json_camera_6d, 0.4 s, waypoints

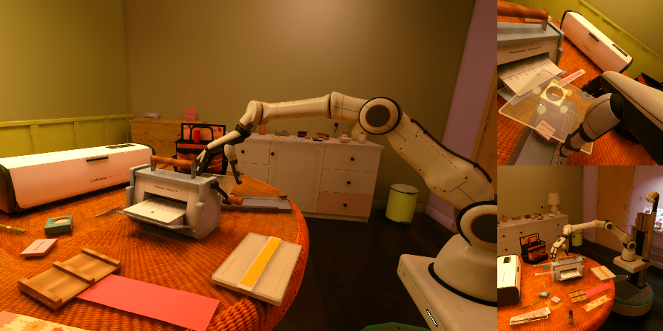R -119 48 965, -8 99 13, -99 -9 13, 136, tips 21 -16 175, 30 150 176, 6 147 178, -18 150 173, -39 141 149. Base. Camera 363, 5 -97 -24
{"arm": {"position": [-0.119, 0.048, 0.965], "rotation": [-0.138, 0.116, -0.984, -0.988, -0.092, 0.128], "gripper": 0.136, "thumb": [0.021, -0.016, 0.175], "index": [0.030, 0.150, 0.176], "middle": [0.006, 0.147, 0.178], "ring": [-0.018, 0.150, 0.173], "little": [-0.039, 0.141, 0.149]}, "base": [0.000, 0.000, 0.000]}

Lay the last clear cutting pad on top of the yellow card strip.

{"arm": {"position": [-0.059, 0.051, 0.965], "rotation": [-0.204, 0.111, -0.973, -0.976, -0.105, 0.193], "gripper": 0.129, "thumb": [0.021, 0.017, 0.181], "index": [0.030, 0.130, 0.182], "middle": [0.005, 0.137, 0.179], "ring": [-0.017, 0.146, 0.174], "little": [-0.039, 0.140, 0.149]}, "base": [0.000, 0.000, 0.000]}
